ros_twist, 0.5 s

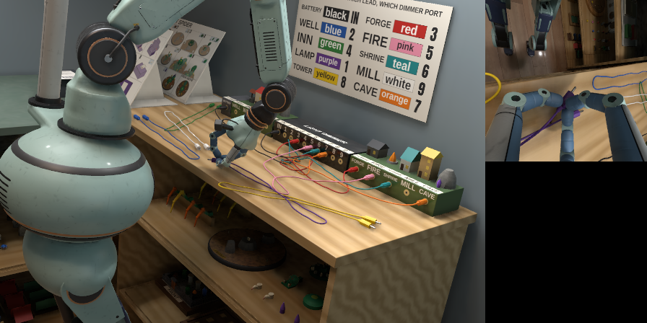R 305 12 29, -30 49 -82, 52 80 29, 8, tips 0 -14 133, 7 4 129, -10 8 133. Base. Camera -437 -1158 539, 54 77 -34, 84 -54 11

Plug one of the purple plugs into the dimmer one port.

twist: {linear: {x: 0.000, y: 0.000, z: 0.011}, angular: {x: 0.00, y: 0.00, z: 0.00}}
gripper: {position: 0.000}
thumb: {thumb_x: 0.000, thumb_y: 0.000, thumb_z: 0.000}
index: {index_x: 0.000, index_y: 0.000, index_z: 0.000}
middle: {middle_x: 0.000, middle_y: 0.000, middle_z: 0.000}
cmd_vel: {linear: {x: 0.000, y: 0.000}, angular: {z: 0.000}}
